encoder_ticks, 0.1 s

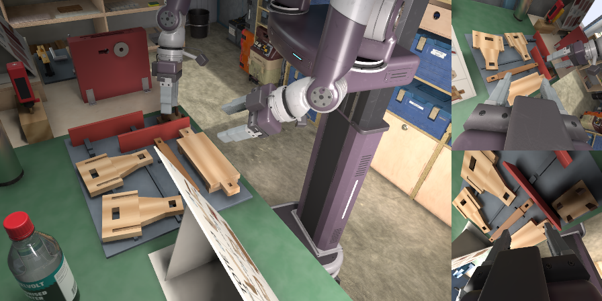R joints -18 42 21 93 45 17 -3, 478 -4 149, 13 26 -96, -35 -89 -29, 72. L joints 41 3 66 102 94 55 -143, 389 230 232, 64 -53 -55, -38 -84 38, 62. Torso joints 873. Camera 594 810 656, -26 -73 -63, -95 30 4
1844,2528,2285,3102,2562,2243,2014,72,2511,2083,2798,3213,3112,2678,424,62,873

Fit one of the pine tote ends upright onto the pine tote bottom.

1815,2592,2241,3069,2454,2211,2055,72,2513,2132,2804,3153,3048,2653,376,62,873
